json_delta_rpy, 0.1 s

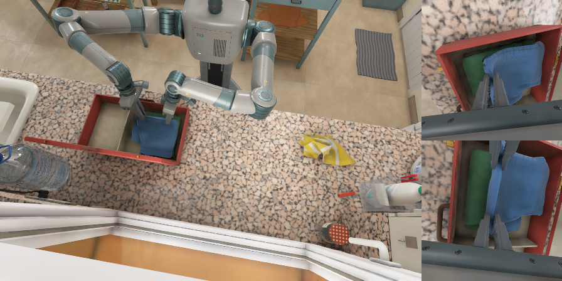R 552 -263 999, 24 16 -96, 97 1 24, 10. L 549 -138 999, 24 -22 -94, 97 1 25, 8. Base. Camera 938 129 1987, -31 -5 -95, -18 98 1

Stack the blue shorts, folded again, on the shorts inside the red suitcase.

{"right": {"position": {"x": -6.8, "y": -0.4, "z": -6.9}, "rotation": {"roll": -0.1, "pitch": 0.8, "yaw": 0.0}, "grip": 0.04}, "left": {"position": {"x": -6.8, "y": 0.5, "z": -6.6}, "rotation": {"roll": -0.1, "pitch": 0.1, "yaw": 0.0}, "grip": 0.04}}
